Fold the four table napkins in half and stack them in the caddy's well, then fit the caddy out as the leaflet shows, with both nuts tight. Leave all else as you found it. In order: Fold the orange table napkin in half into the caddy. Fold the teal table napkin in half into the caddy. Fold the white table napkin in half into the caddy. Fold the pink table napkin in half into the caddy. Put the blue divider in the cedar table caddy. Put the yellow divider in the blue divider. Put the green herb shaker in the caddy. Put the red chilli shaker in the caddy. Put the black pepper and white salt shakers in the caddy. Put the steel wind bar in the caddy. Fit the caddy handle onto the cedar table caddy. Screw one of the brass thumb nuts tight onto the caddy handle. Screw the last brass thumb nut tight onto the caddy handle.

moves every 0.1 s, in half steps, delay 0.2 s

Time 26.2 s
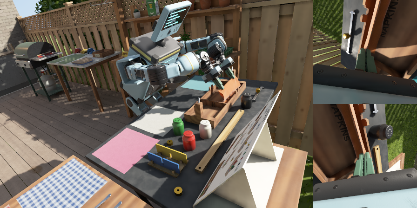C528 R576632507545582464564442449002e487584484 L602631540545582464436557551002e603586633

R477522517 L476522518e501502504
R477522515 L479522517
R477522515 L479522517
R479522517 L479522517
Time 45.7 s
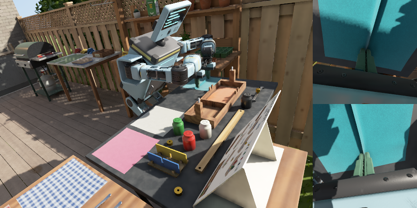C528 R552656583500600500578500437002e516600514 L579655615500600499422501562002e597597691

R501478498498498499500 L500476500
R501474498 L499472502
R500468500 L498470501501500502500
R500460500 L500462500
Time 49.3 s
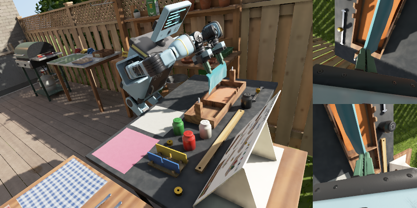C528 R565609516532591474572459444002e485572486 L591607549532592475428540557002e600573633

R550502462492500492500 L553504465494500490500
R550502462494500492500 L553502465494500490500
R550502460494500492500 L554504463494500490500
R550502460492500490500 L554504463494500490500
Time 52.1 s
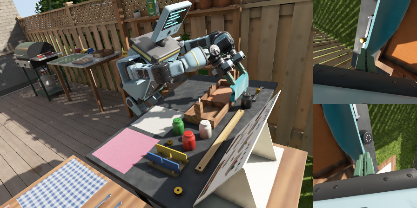C528 R588623498545582464564442449002e492584487 L614622530544582464436557551002e601583627

R474520518 L479522523
R474518518 L479522523
R474520518 L477522523
R474520518 L477520523e503500511
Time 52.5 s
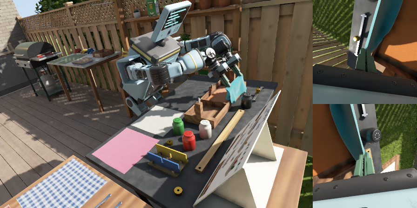C528 R584627501545582464564442449002e490585485 L610625534544582464436557551002e602584630

R474520518 L479520523
R474520518 L479520523
R474520518 L477522523
R474520518 L477522523
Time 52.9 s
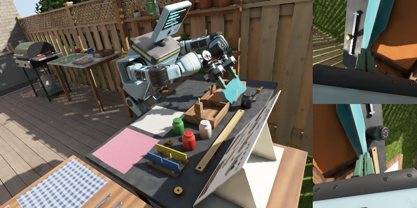C528 R578631505545582465564442449002e487588483 L604630538544582464436557551002e603585633

R474518518 L479520523
R474520520e493500496 L479522523
R474520520 L479522523
R476518518 L477522523
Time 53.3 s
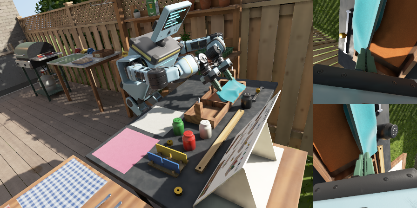C528 R573635509545582465564442449002e485589482 L599634543544582464436557551002e604587635

R474520518 L477522523
R474520518 L477520523
R474520520 L477520523
R474520520 L477520523
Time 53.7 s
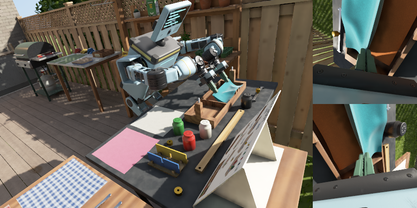C528 R568639513545582465564442449002e485590482 L595638546544582464436557551002e604589636

R476518518 L480520521
R479516515 L482518520
R484512512 L485514517
R488510507 L491510512e499498498
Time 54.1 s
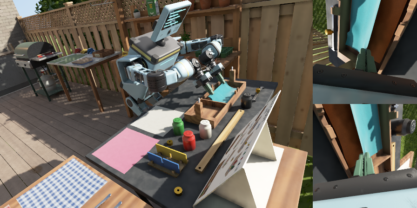C528 R563643518545582465564443449002e484593481 L589642551545582464436557551002e604591637

R493506504 L496506507
hold
hold
L501502502
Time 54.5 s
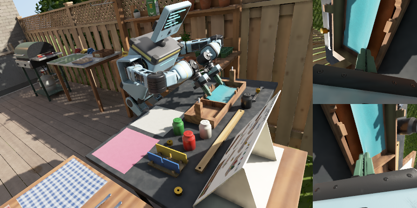C528 R561645519545582465564443449002e484594481 L587644552544582464436557551002e604591637

hold
R498500499500502500512 L501502502501500498512
hold
hold
hold
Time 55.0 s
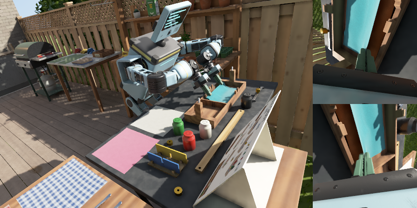C528 R561645519545582464564443449004e484594481 L587644552545582464436557551006e604591637

hold
hold
R497494503 L497494503
R492484506500500500503e498484499 L492484508500500500503
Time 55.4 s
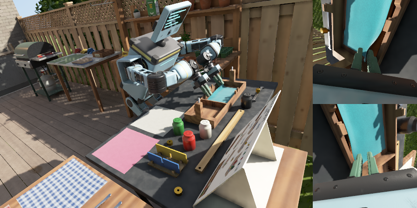C528 R560645519545582464564443449014e484594481 L588644552545582464436557551014e604591637

R487478509500500500504 L487476511500500500504
R487476511 L485476510
R486476513 L485476510
R487474511 L487476509
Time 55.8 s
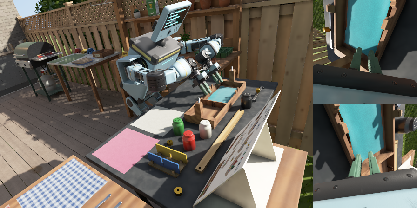C528 R558641521545582464564443449018e484591481 L585640554545582464436558551018e604589638

R489480509 L490480508
L495490505500500500503
R500498500500500500503
hold
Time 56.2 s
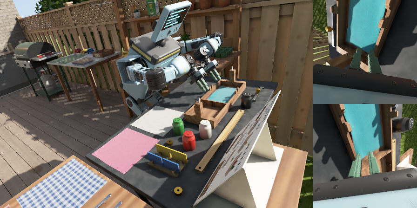C528 R556637523545582464564443449018e484589481 L583636556545582464436558551021e604587638

R500500500
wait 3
R493498502501500502500 L493498502501500502500
R484494506504500507507 L482494504505500505507
R466488511509500513500 L464486509509500511500
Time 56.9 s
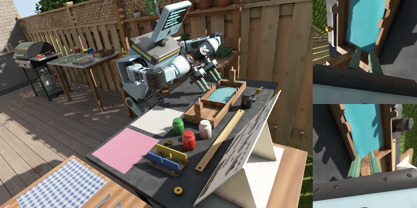C528 R556637523545582464564443448021e483589481 L583636556545582465436557551021e604587638

R452484516512500516512 L451482514512500516513
R438482516516500519500 L436480514515500521500
R427484515517500521503e466482487 L426484513517500523504e491482464
R421494510517500523500 L422492506517500523500e487486455
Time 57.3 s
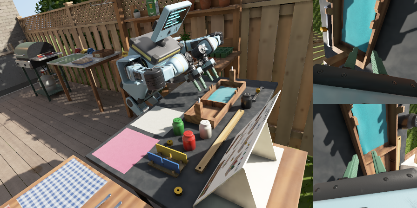C528 R550635525538587469568451445035e481587480 L576633558539587469432549554035e603585635

R418504503517500523504 L419502501517500521504e484496446
R416512496517500523500 L417512494517500521500e479506438
R413516491517500521504 L413514491517500521504e476510435
R413518491517500521500 L413516491517500521500e474514437
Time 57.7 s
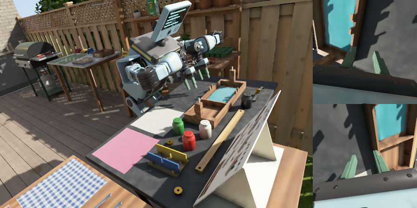C528 R533633527524595480574469441042e473586477 L560632560524595481426531559043e601582626

R415518491517500521504 L413516491515500521503e473514441
R424514492516500519500 L424514492514500518500e473518447
R433512494512500516500 L434514492512500516500e477516456
R454508496507500512500 L454508494509500513500e483514471
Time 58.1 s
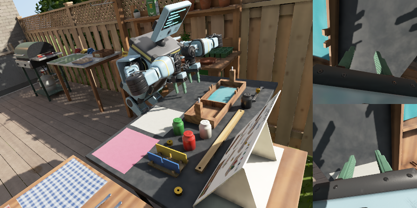C528 R515636525509599493578488438050e458589473 L541635558510599493422512562050e595585613

R472504497504500507500 L472506497504500507500
R488502499503500505500 L488502499
hold
L500500500
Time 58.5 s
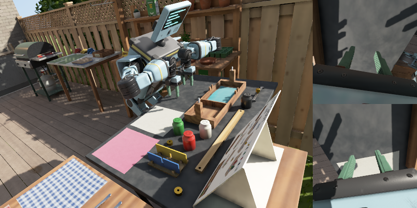C528 R504638524500600500578500438050e448591471 L530637557500600500422500562050e591588605

hold
hold
B500497500
R500500500 B500493500
B500489500
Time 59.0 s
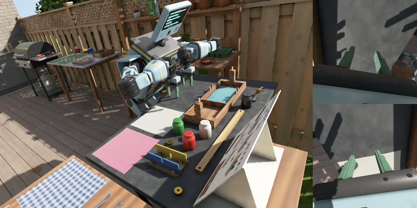C528 R504638524499600500578501438050e448591471 L530637557500600500422500562050e590588605

L499500498502500501500 B500484500
B500479500
B500475500
B500472500
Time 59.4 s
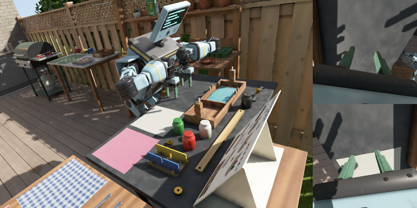C528 R500638520499600500578500438050e444591466 L527637553500600500422500562050e586588600

B500469500
B500467500
B499465500
B499463501
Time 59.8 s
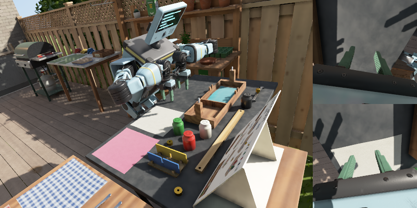C528 R494638512499600500578500438050e438591459 L520637545500600500422500562050e581588593

B500463501
B500462500
B500462500
B500463500
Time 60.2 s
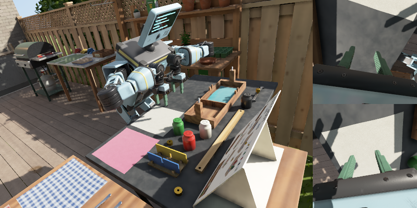C528 R484638500499600500578500438050e428591447 L510637533500600500422500562050e571588581

B500466500
B500468500
B500470500
B500474500
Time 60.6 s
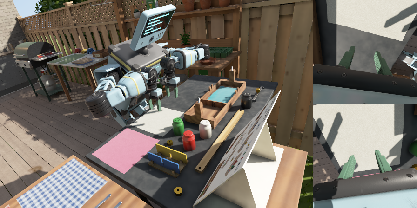C528 R473638486499600500578500438050e416591432 L499637519500600501422500562050e559588566

B500477500
B500481500
B500486500
B500491500
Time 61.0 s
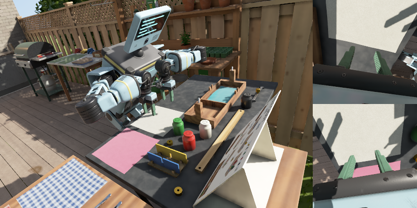C528 R466638477499600500578500438050e410591424 L493637510500600501422500562050e552588558

B500495500
hold
hold
hold
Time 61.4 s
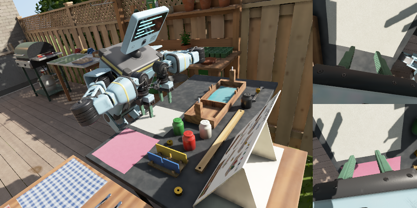C528 R464638475499600500578500438050e408591422 L490637508500600501422500562050e551588556

R500506500 L500506500
R498516501 L498516501
R495530503 L495530503
R493542502 L495542503
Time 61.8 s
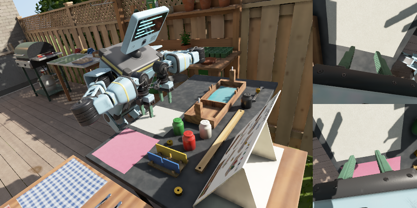C528 R464639475499600500578500438050e408591422 L490638508500600501422500562050e551589556

R491550502 L495552503
R493552502501500498500 L495554503
R495546503 L495546503
R498536501 L498534501498500499500
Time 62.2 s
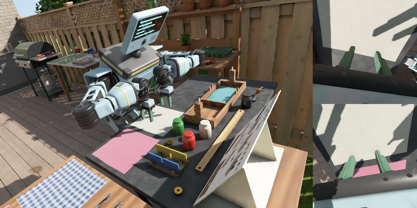C528 R463647475499600500578501438050e407595421 L490646508500600501422500562050e551593555

R498522499 L498522501
R500512500 L500512500
hold
R500502500
